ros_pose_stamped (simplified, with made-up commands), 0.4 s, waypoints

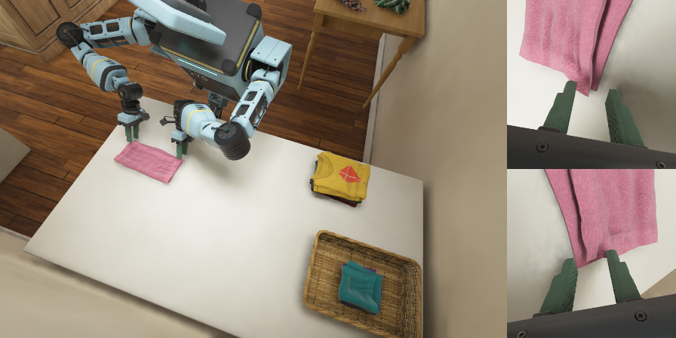R 435 -219 37, 51 6 -86, 85 10 52, 34. L 402 22 38, 51 6 -86, -85 -10 -51, 34. Base. Camera 776 510 969, -43 -17 -88, -45 89 5
right_pose: {position: {x: 0.4354, y: -0.2189, z: 0.0365}, orientation: {x: 0.639, y: 0.721, z: 0.201, w: 0.177}}
right_gripper: {position: 0.0337}
left_pose: {position: {x: 0.4020, y: 0.0218, z: 0.0378}, orientation: {x: -0.722, y: 0.639, z: -0.177, w: 0.199}}
left_gripper: {position: 0.0338}
base: {forward: 0.0000, left: 0.0000, turn_left: 0.000}

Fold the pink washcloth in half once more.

right_pose: {position: {x: 0.4124, y: -0.2218, z: 0.0719}, orientation: {x: 0.651, y: 0.736, z: 0.136, w: 0.125}}
left_pose: {position: {x: 0.3787, y: 0.0190, z: 0.0739}, orientation: {x: -0.736, y: 0.651, z: -0.123, w: 0.137}}
